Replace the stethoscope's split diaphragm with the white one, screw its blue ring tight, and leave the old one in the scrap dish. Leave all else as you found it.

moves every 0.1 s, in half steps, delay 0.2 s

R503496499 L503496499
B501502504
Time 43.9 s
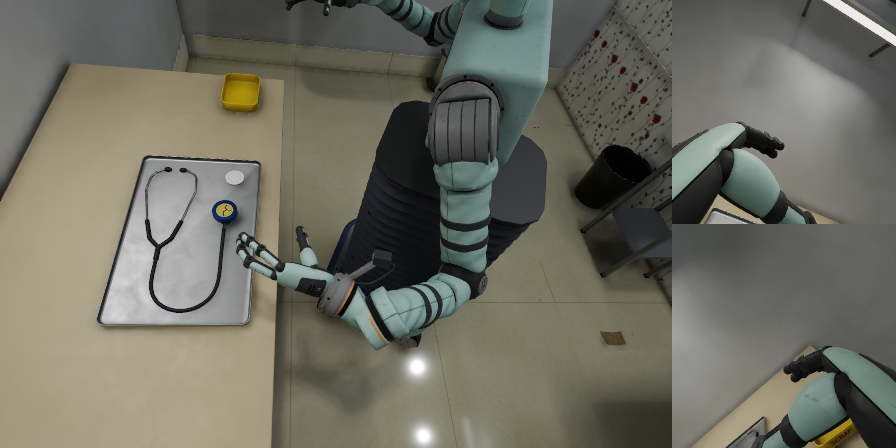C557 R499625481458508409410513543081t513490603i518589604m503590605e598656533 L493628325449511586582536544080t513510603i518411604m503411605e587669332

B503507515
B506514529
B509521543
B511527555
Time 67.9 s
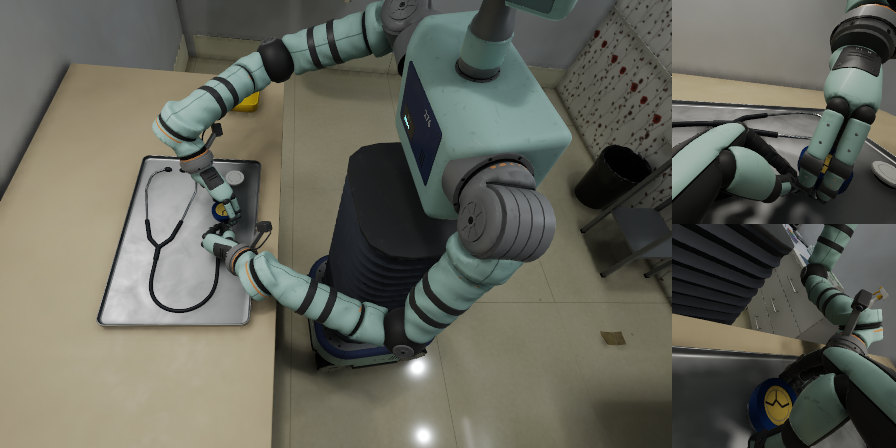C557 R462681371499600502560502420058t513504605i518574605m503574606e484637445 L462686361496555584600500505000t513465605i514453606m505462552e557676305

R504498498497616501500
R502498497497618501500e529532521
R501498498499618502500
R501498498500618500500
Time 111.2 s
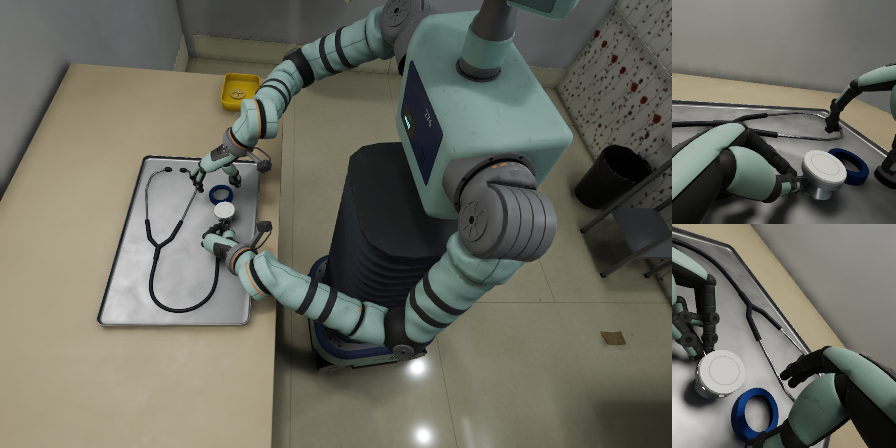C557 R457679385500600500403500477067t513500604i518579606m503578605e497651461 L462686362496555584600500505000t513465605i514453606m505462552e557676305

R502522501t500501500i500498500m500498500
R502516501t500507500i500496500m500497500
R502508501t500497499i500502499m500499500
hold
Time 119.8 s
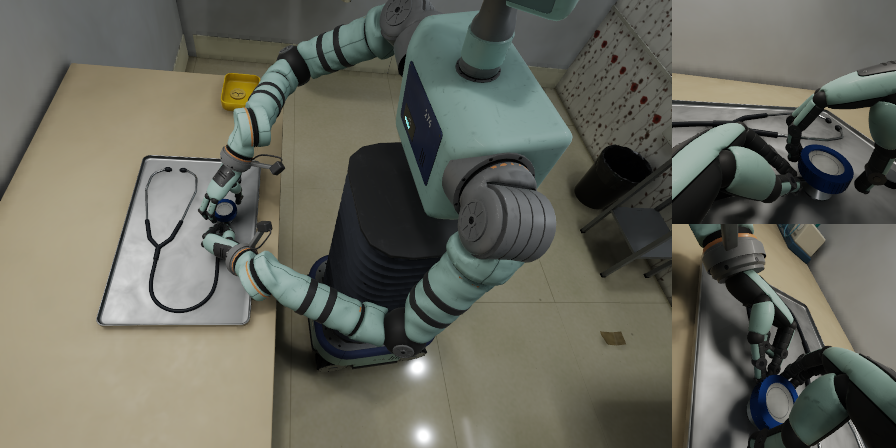C557 R462681371500600501439501421057t513504605i518574605m504573606e493647460 L462686362495555584600500505000t513465605i514453606m505462552e557676305

R500494500498382499500
R503496499498380499500
R503496499500380500500
R501496498501382498500
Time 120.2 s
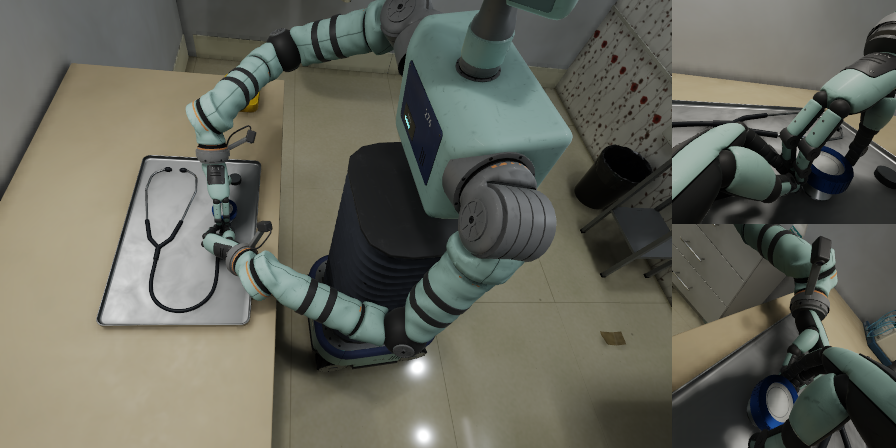C557 R462681371500600501512501401057t512504605i518574605m504573605e487639458 L462686362495555584600500505000t513465605i514453606m505462552e557676305

R502496501501382498500
R502496501502382501500
R502496501501390503500
R502496501502430501500
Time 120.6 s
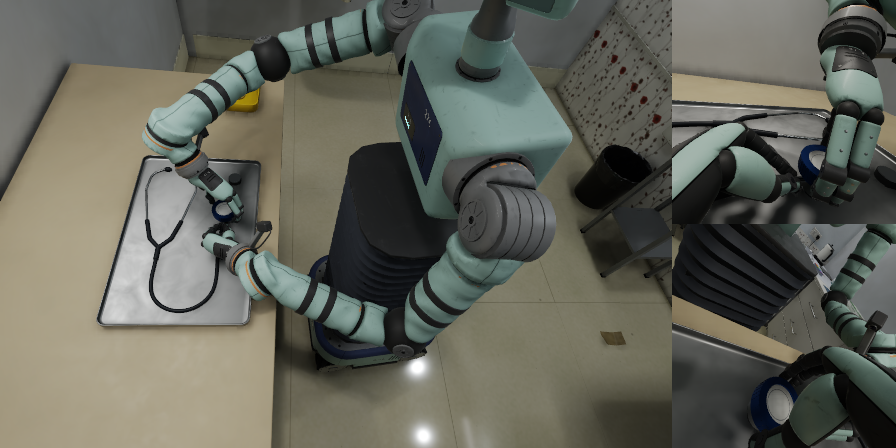C557 R462681371501600499590499457057t512504605i518574605m504574606e481632437 L462686362496555584600500505000t513465605i514453606m505462552e557676305

R502496501
hold
hold
hold
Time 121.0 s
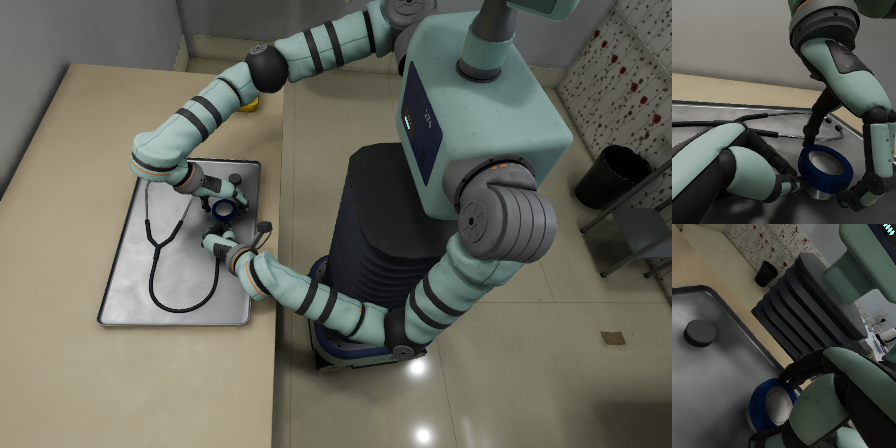C557 R462681371501600500600499509057t512504605i518574605m504574606e481627423 L462686361496555584600500505000t513465605i514453606m505462552e557676305

hold
R502494501t500505500i500494500m500495500
R503492499500502500500
R503494499500506500500t500505500i500494500m500495500
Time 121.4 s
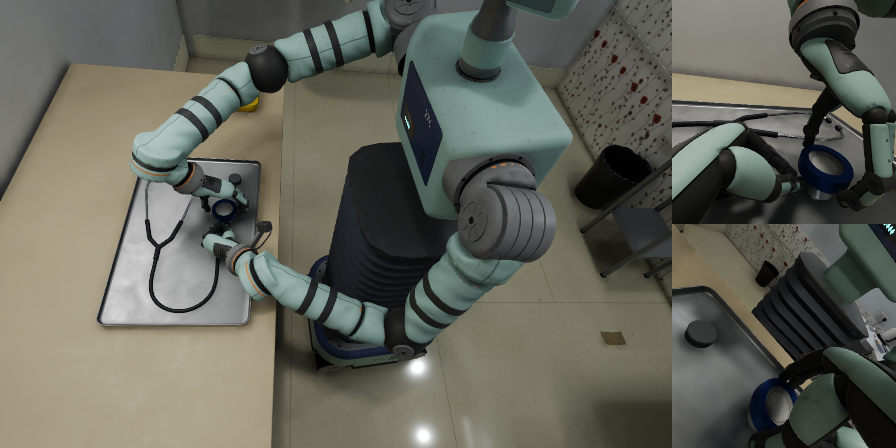C557 R462681371500600500600500509057t512504605i518574605m504574606e481627423 L462686361496555584600500505000t513465605i514453606m505462552e557676305

R502496501500512500500t500504500i500499500m500499500
R502496501499536502500t501508500i499494500m500497499
R503496502499562502500t502525496i499483498m500491498
R502498504500590500500t504539488i499472494m500485496
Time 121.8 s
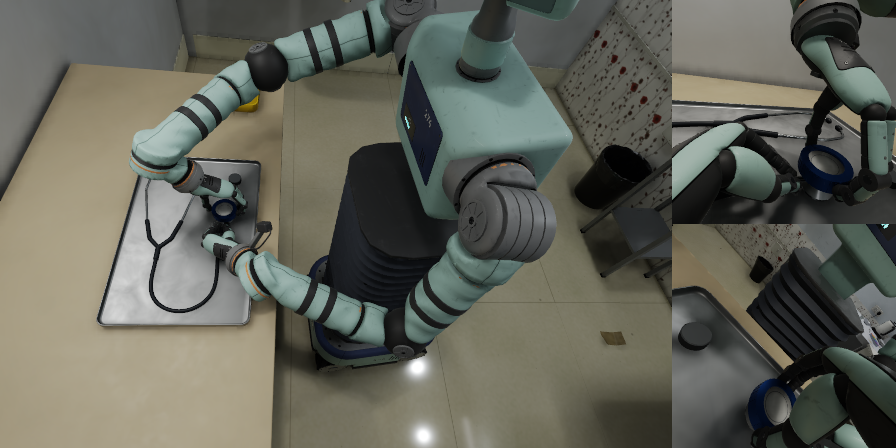C557 R462680371500600500600500504049t512508605i518570605m504570606e481627424 L462686361495555584600500505000t513465605i514453606m505462552e557676305

R503498502500610500500t504542485i499471492m500484496
R502498501500618500500t504539486m500484496
R502498501497618501500t504533490i497476494m500486497
R502498501497618501500t503527493i497480496m500489498e531530587
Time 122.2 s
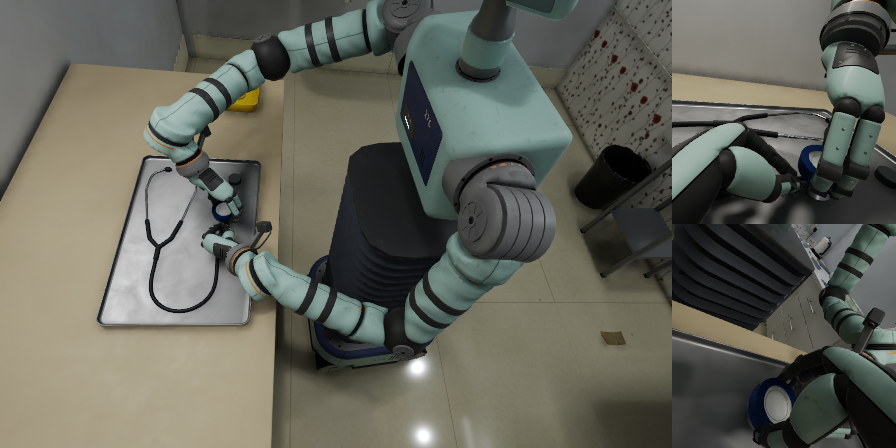C557 R462680371499600501576501435045t512512605i520568605m503569605e482632441 L462686361496555584600500505000t513465604i514453606m505462552e557676305

R503498499497618501500t502519497i498486498m501492499
R503498499499618502500t501514498i499489499m501494499e526520548
R503498499499618502500t501510499i499491499m501495499
R501498498497618501500t500508500i499493500m501496500
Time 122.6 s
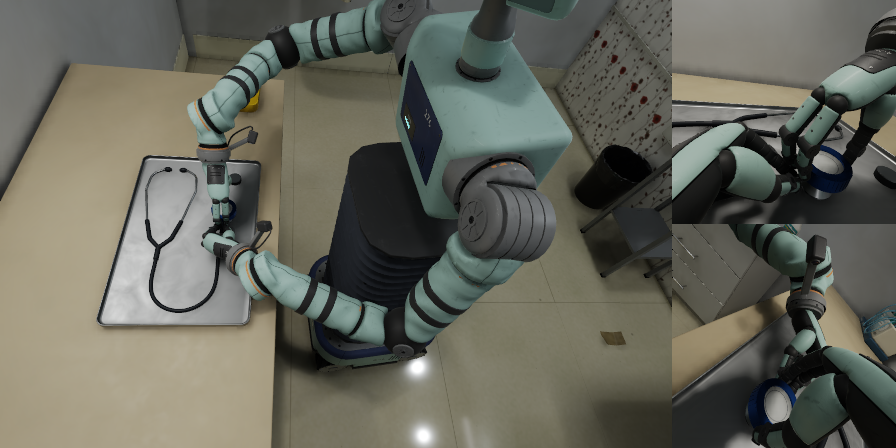C557 R462680371500600501498501400046t513510605i518569605m503569605e487638460 L462686362496555584600500505000t513465605i514453606m505462552e557676305

R501498498497618501500
R500498500500620500500t500513498i499490499m500495499
R500498500502612501500t501522496i499484497m500492498e525558418
R500496500501570503500t502532492i499478495m500488497
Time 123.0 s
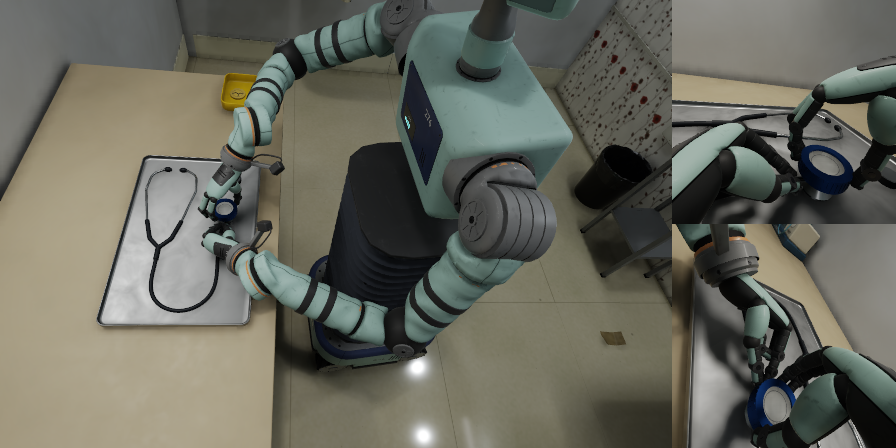C557 R462680371501600500428501430047t513509605i518569605m504569606e492645460 L462686362496555584600500505000t513465605i514453606m505462552e557676305

R502496501502526504500i499479496
Rt502529493i499481496m501490498
Rt502527494i498482497m501491498
Rt501519497i498487498m500494499
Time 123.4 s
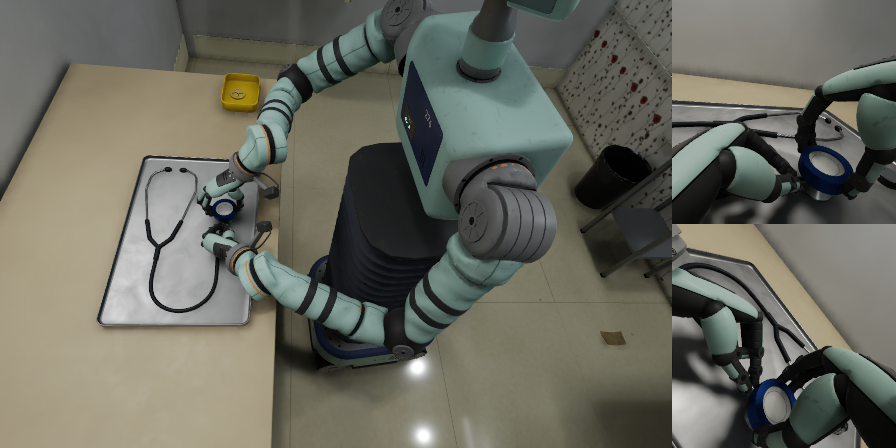C557 R462680370500600500403500477045t513510605i519568605m503568605e496653448 L462686362496555584600500505000t513465605i514453606m505462552e557676305

R502496501500498500500t500506500i499496500m500498500
R500496500500496500500t500499500i501500500m500501500
R502498501500496500500t500499500i500501500m500501500
R502498501502490501500t500499500i500502500m500502500
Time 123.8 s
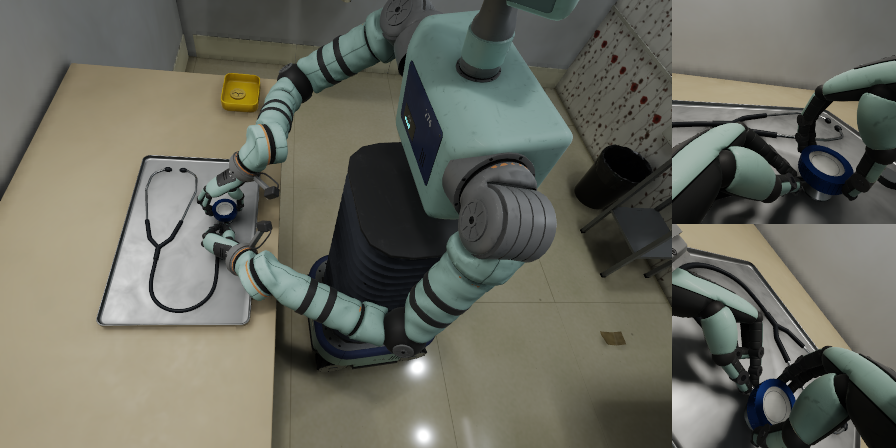C557 R462680370500600499403500477047t513509605i519568605m503569605e496653448 L462686362496555584600500505000t513465605i514453606m505462552e557676305

R502496501502464501500t499498500i500502500m500502500
R503496502500434500500t499495500i500505500m500505500
R503498502501408498500t500497500i499504500m500504500
R503498502501390498500i499502500m500502500
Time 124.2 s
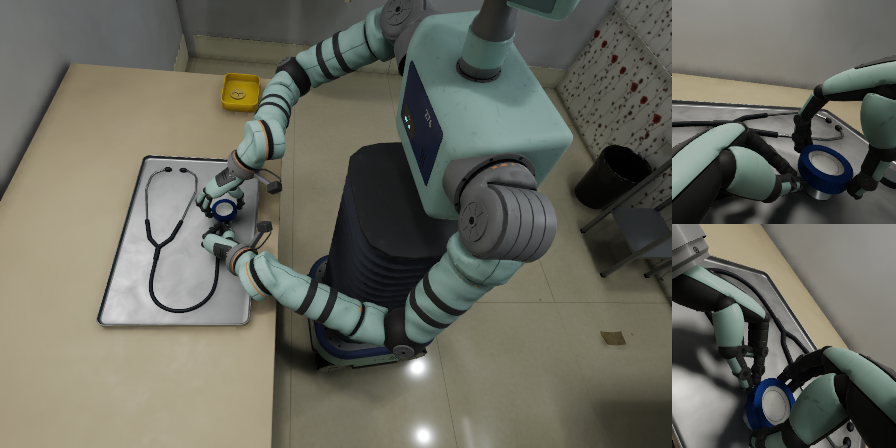C557 R462680370500600500409500458052t513506605i519571605m503571605e494651451 L462686361495555584600500505000t513465605i514453606m505462552e557676305

R501496503498382499500
R501496503498382499500
R499496502498382499500e477470480
R500494500498382499500
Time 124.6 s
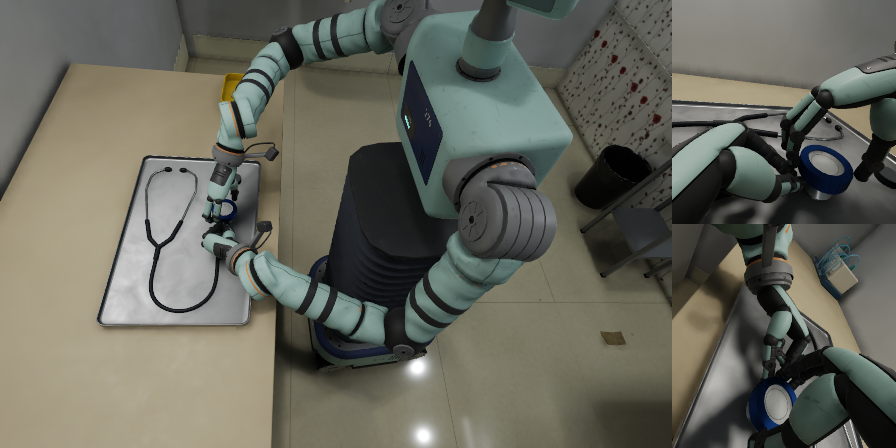C557 R462681371500600502469501405057t513504605i518574605m503574605e490640462 L462686362495555584600500505000t513465605i514453606m505462552e557676305

R501494498499382497500t500501500
R501496498499382497500
R503496499498380499500
R503496499500380500500
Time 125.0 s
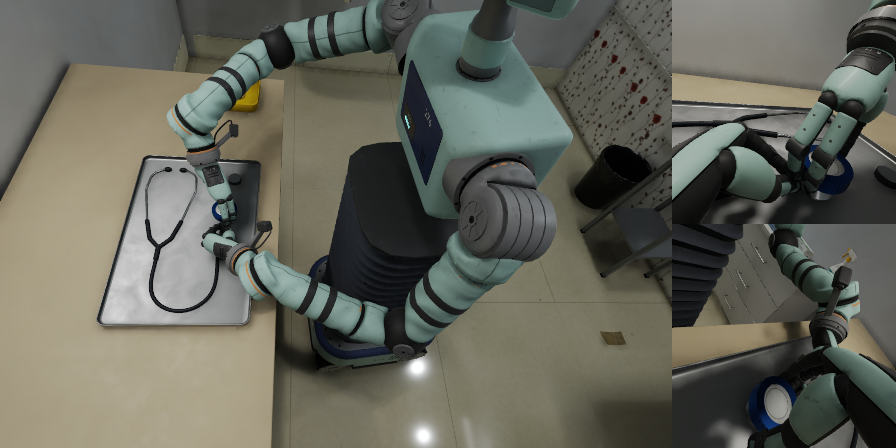C557 R462681371500600501554501416057t513504605i518574605m503574605e484634454 L462686362495555584600500505000t513465605i514453606m505462552e557676305

R502496501502382501500
R502496501502390501500
R502496501502430501500
hold
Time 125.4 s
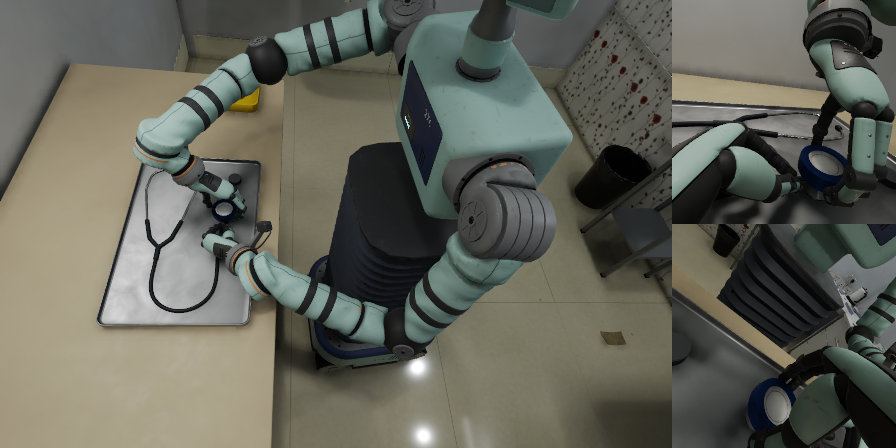C557 R462680371501600499599499488057t513505605i518574605m503574605e480628431 L462686361496555584600500505000t513465605i514453606m505462552e557676305

hold
R502496504502500501500
hold
R502498501t500502500i500497500m500497500
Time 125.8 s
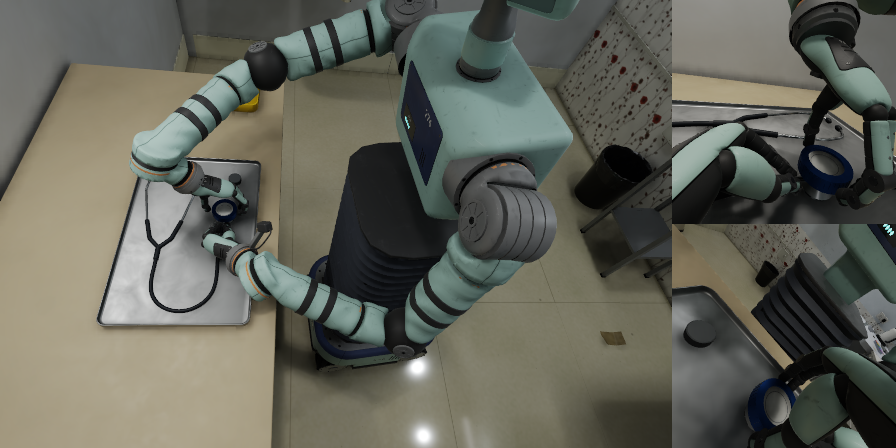C557 R462680371500600499600500509057t513505605i518574605m503574605e481626423 L462686361496555584600500505000t513465605i514453606m505462552e557676305

R502498501502502501500t500504500i500495500m500495500
R502498501500504500500m500495500
R502498501500506500500t500504500i500495500m500495500
R503496502500512500500t500504500i499500500m500500499
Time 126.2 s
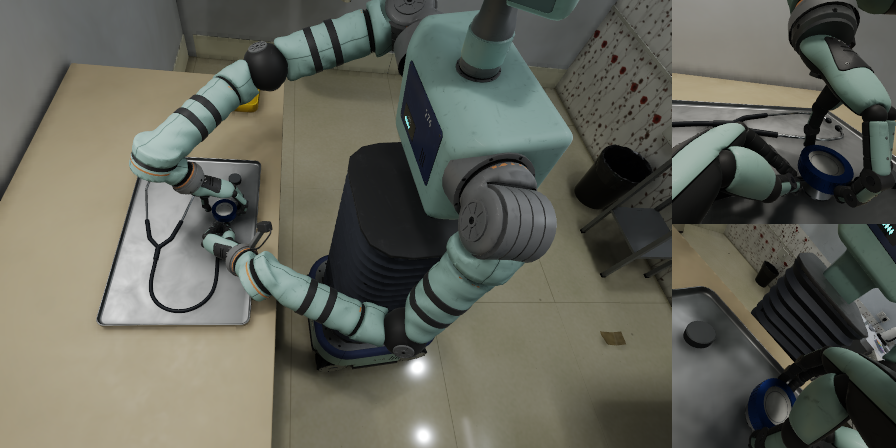C557 R462680371500600500600500509053t513506605i518571605m503571605e481625423 L462686361496555584600500505000t513465605i514453606m505462552e557676305

R503496502499534502500t499500500i500499500m500499500
R502498501499562502500t501516498i499489499m500494499
R503498502500590500500t502533492i499478496m500487497
R503498502500610500500t505543485i499471492m501483496
